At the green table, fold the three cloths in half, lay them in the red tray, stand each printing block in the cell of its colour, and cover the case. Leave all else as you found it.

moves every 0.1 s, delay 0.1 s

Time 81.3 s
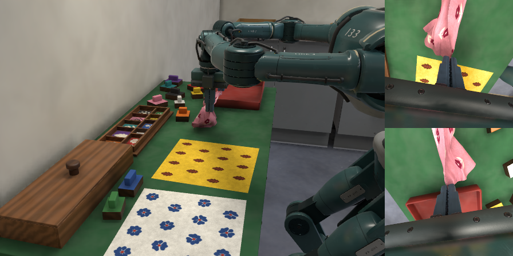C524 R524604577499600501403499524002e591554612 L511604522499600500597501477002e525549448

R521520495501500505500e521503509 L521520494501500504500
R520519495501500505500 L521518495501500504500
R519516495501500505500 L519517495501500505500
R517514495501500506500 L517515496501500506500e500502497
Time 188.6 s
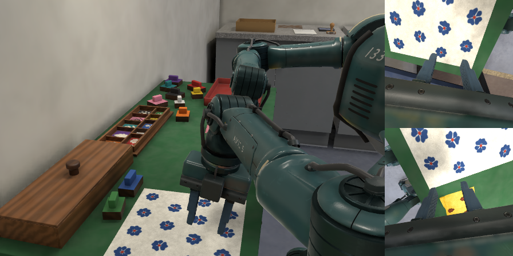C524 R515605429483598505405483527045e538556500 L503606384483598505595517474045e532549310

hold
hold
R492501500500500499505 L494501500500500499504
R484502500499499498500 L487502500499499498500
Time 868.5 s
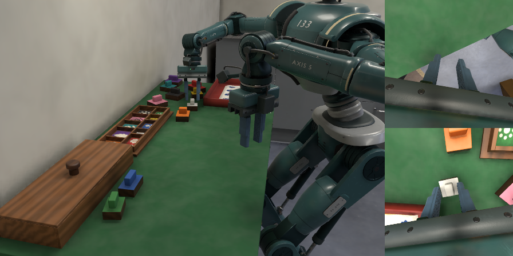C524 R496615583501597475400500499032e543553654 L531592440500600500580500560031e591547397

R500507500
hold
hold
R500500500499500501468
hold
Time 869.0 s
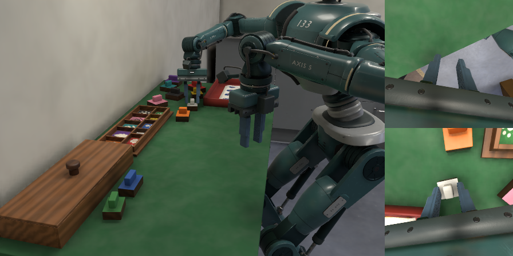C524 R496617583501597475400500499032e543554654 L531592440500600500580500560031e591547397

R501500500500500500500
hold
hold
hold
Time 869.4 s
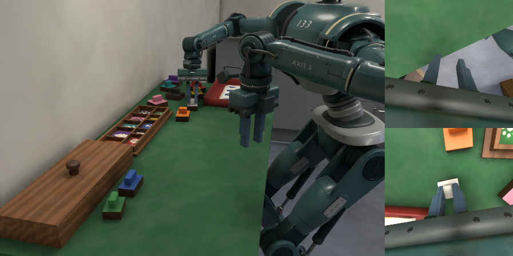C524 R496617583500597474400500499015e543554654 L531592440500600500580500560031e591547397

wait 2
R500491500
R500481499
R497472496
R494470492500501500500
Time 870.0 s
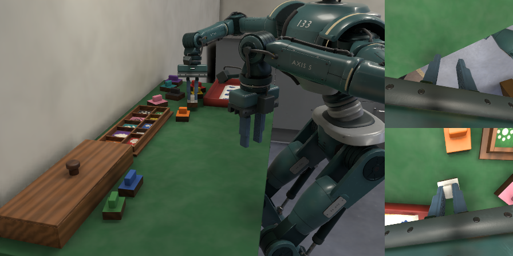C524 R496612582500597474400500499015e543553654 L531592440500600500580500560031e591547397

R487472482500503500500
R481478471500504500500
R477487464500504500500
R474494461500505500500e464497468
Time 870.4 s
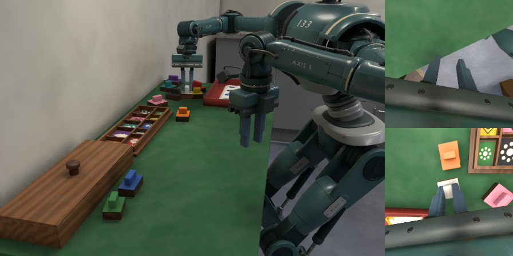C524 R490601573499597474400500503015e536551649 L531592440500600500580500560031e591547397

R475499461500505500500
R476500462500505501500
R477501464500504501500
R477500466500504501500
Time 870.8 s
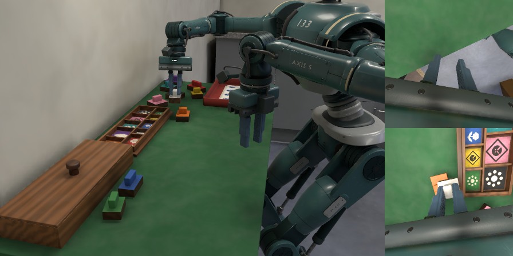C524 R479601557497597474401500510015e523551636 L531592440500600500580500560031e591547397

R477500465500504500500
R476500463500505500500
R474500461499505501500
R473500460499505501500
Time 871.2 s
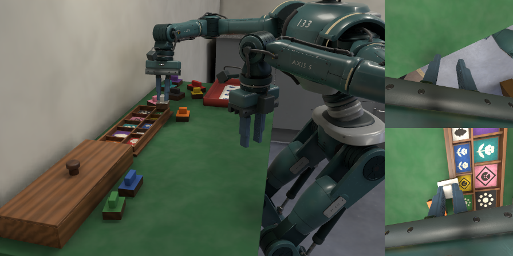C524 R469601542496597475401500516015e513551621 L531592440500600500580500560031e591547397

R473500459500505501500
R474500460500504501500
R477504465500504501500
R481508473
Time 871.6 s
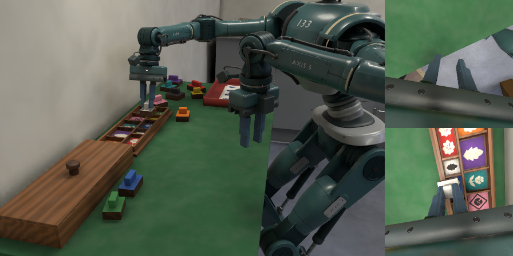C524 R459601525494597475403500523015e507551601 L531592440500600500580500560031e591547397

R488515482500502501500
R493518491
R497513497
hold
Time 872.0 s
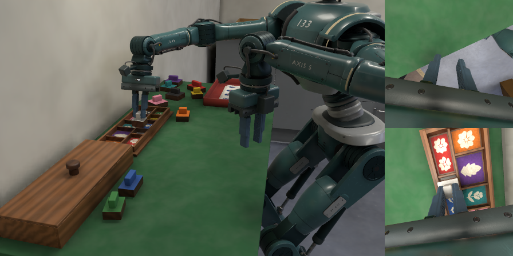C524 R454606518493597475403499525015e506553590 L531592440500600500580500560031e591547397

hold
hold
R501502500
R502504499
R502505498
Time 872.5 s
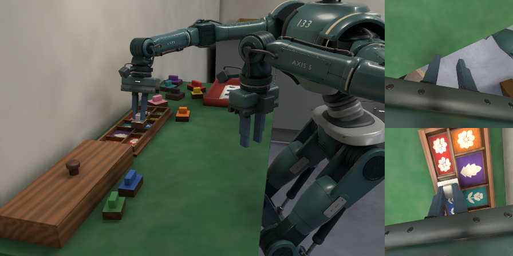C524 R454608518493597475403499525015e506554589 L531592440500600500580500560031e591547397

R501504498499499500500
hold
hold
hold
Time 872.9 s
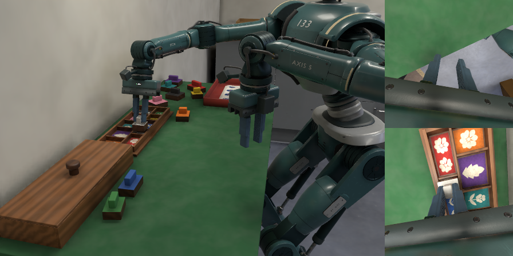C524 R455610518493596474403499524015e506555589 L531592440500600500580500560031e591547397

R500502500
R500503500
R500505500
R500505500501500500500
